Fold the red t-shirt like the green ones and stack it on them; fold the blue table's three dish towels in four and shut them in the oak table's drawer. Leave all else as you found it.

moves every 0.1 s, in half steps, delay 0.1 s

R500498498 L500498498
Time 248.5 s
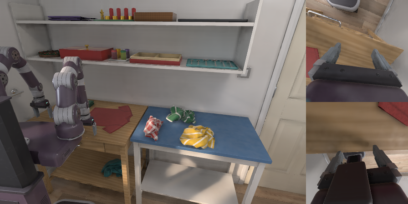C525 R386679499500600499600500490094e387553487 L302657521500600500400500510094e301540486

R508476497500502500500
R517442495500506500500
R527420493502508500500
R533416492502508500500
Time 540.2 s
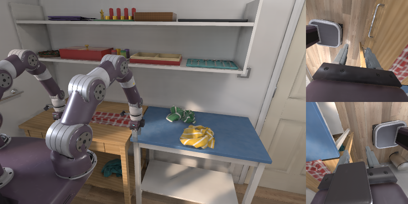C525 R476653453500600500476500403052e461538416 L359653479500600500524500597052e353538443

hold
L494508500512500498497
L487516500524500496494
L484520501528500495500
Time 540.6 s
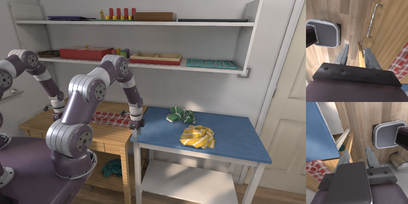C525 R476654454500600500476500403052e461538416 L359654480501600503524497597049e353538443

L484524503528500495497
L484528503528500497500
L482532504528500497497
L482534504528500497500
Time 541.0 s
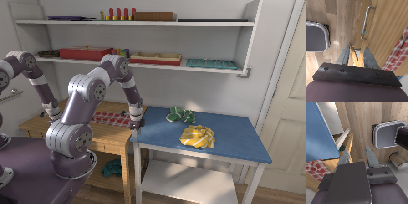C525 R476653454500600500476500403052e461538416 L355660481503597524524476594043e351540442

L482538504529498499500
L480540504529498499500
L480542504529498499495
L481548506530498501500
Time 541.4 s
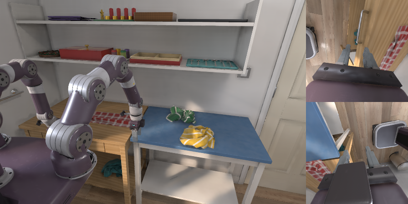C525 R476653454500600500476500403052e461538416 L351669482504589545522455586035e348549444

L480556511532498500500
L480562515534496500500
L480566517534496500495
L480564517532496500500
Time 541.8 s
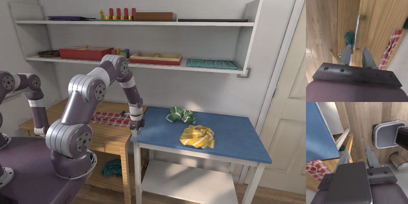C525 R476653454500600500476500403052e461538416 L347682486502576564521437574030e346566448

L484558516531498498500
L488548514522504491500
L488540514513510483500
L490534516510514478500
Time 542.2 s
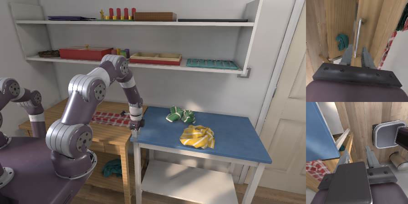C525 R476654454500600500476500403052e461538416 L344693490504564577519424562030e341587448

L494528514510514478497
L496518508506510486500
hold
hold
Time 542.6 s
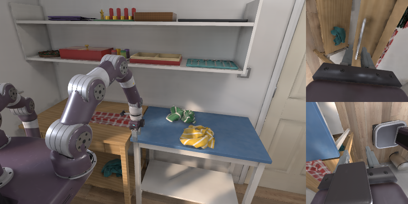C525 R476653454500600500476500403052e461538416 L342699493519557580513418556027e331597446

hold
hold
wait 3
L500498500
hold
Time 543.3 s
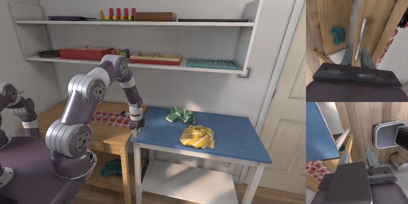C525 R476653454500600500476500403052e461538416 L342699493520557580513418556027e331597446

hold
hold
L502500508
L506502517
L507504523
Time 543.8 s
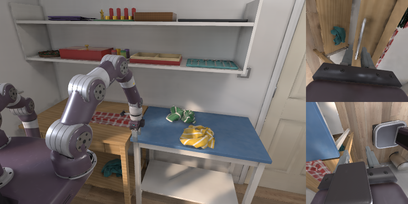C525 R476653454500600500476500403052e461538416 L342699494520557580513418556027e331598446

L507506527
L507510527
L507514529
L508522531
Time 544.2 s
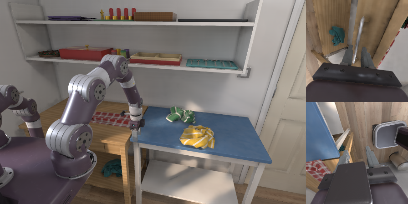C525 R476654454500600500476500403052e461538416 L344701500520557580513418556027e333600447

L510526530
L506516519
L502502506
hold
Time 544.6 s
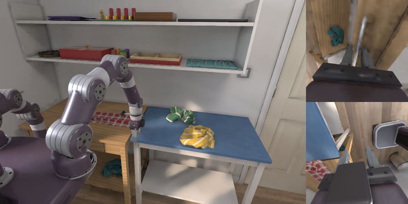C525 R476654454500600500476500403052e461538416 L346706506520557580513418556027e335606447

hold
L499498498501500502487
hold
hold
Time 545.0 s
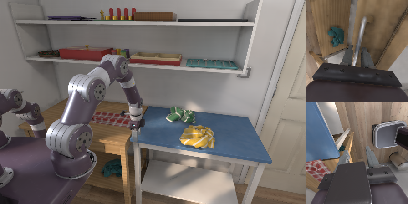C525 R476653454500600500476500403052e461538416 L346706506519557580514418556019e336605447

hold
L499498498500500500486
hold
hold
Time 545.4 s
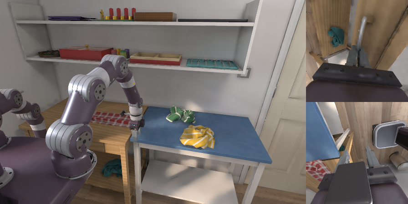C525 R476654454500600500476500403052e461538416 L346706506519557580514418556011e336606447

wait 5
L499498490
L496498482
L493498473
L492498469
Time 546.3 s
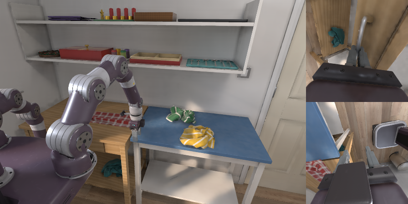C525 R476654454500600500476500403052e461538416 L345706505519557580514418556012e335605447

L492498469
L492498469
L493498465
L492498463
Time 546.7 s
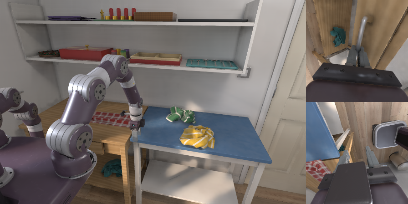C525 R476654454500600500476500403052e461538416 L344706498519557580514418555012e333605446

L492498461
L492498461
L491498459
L490498455
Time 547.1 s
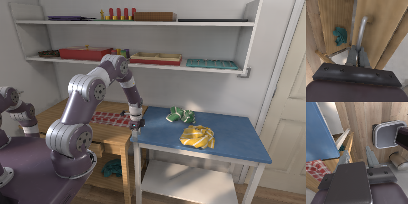C525 R476654454500600500476500403052e461538416 L342706490519557580514418555012e331604444

L489498453499500498500
L488498451
L490498449
L489498447
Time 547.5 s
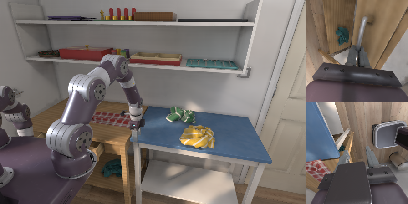C525 R476654454500600500476500403052e461538416 L339706481520557580514418555012e326605441

L488498443
L487498441
L487498441
L488498443e463510476
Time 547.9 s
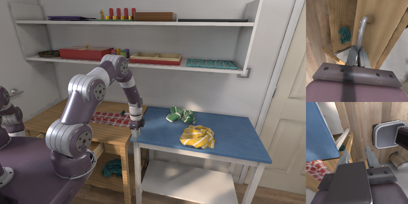C525 R476654454500600500476500403052e461538416 L336706469520557580514418555012e319606436

L492498463e476508485
L499498484e494504496
Le505502503
L501498497
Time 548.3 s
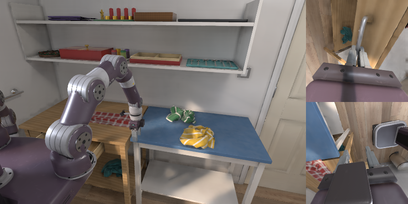C525 R476653454500600500476500403052e461538416 L335706463520557580514418555012e314607433

L501498496
L498498482
L494498468
L493498460
